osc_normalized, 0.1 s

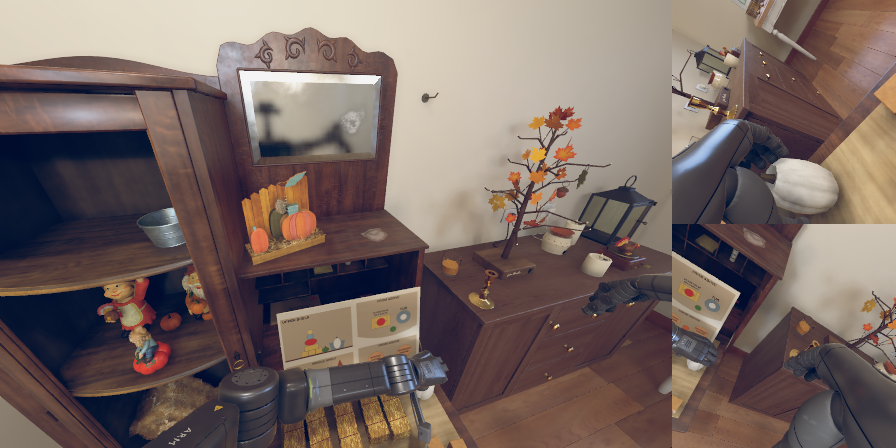R 314 -398 486, 0 0 -100, 99 14 0, 96, tips 15 -12 123, 21 106 124, 4 106 125, -13 107 122, -28 104 102. L 471 -221 84, 37 -5 -93, -27 95 -16, 68, tips 15 -5 124, 21 -88 126, 4 -88 126, -13 -89 122, -27 -91 109. Base. Camera 83 2 768, 89 6 -45, 7 -100 0

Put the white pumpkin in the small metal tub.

[0.000, 0.000, 0.000, 0.000, 0.000, 0.000, -1.00, 0.000, 0.000, 0.000, 0.000, 0.000, 0.000, 0.000, 0.000, 0.000, 0.000, 0.000, 0.000, 0.000, 0.000, 0.000, 0.004, 0.003, -0.006, 0.000, 0.000, 0.000, -0.42, 0.000, 0.000, 0.000, 0.000, 0.000, 0.000, 0.000, 0.000, 0.000, 0.000, 0.000, 0.000, 0.000, 0.000, 0.000, 0.000, 0.000, 0.000]
